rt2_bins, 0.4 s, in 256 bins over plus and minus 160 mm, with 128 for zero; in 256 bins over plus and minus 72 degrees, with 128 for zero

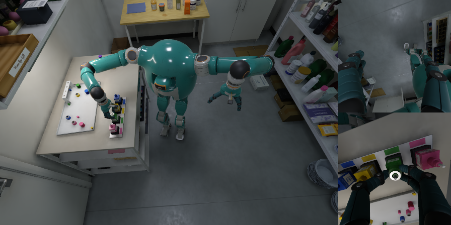R 406 -298 957, 0 1 -100, 99 11 0, 19, tips 0 -19 144, 12 17 146, -12 18 146. L 309 388 1193, 0 0 -100, 0 -100 0, 126, tips 0 75 145, 12 -74 147, -12 -74 147. Base. Camera 818 278 1874, -49 -19 -85, -28 96 -5

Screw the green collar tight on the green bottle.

0 128 128 128 128 128 99 247 128 128 128 128 128 128 128 128 128 128 128 128 128 128 128 0 128 128 128 128 128 128 128 128 128 128 128 128
